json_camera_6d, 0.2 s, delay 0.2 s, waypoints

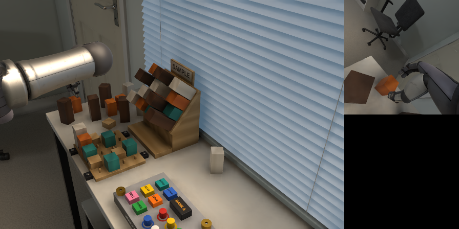R -377 -88 1285, 0 86 51, -57 -42 71, 49, tips 12 9 104, 20 70 105, 5 70 105, -8 34 56. Base. Camera 1390, 0 -86 -51
{"arm": {"position": [-0.377, -0.088, 1.285], "rotation": [-0.824, 0.290, -0.487, -0.567, -0.422, 0.707], "gripper": 0.049, "thumb": [0.012, 0.009, 0.104], "index": [0.020, 0.070, 0.105], "middle": [0.005, 0.070, 0.105], "ring": [-0.008, 0.034, 0.056]}, "base": [0.000, 0.000, 0.000]}

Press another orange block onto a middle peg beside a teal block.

{"arm": {"position": [-0.377, -0.084, 1.287], "rotation": [-0.824, 0.292, -0.486, -0.567, -0.424, 0.706], "gripper": 0.049, "thumb": [0.012, 0.009, 0.104], "index": [0.020, 0.070, 0.105], "middle": [0.005, 0.071, 0.105], "ring": [-0.008, 0.034, 0.056]}, "base": [0.000, -0.001, 0.000]}
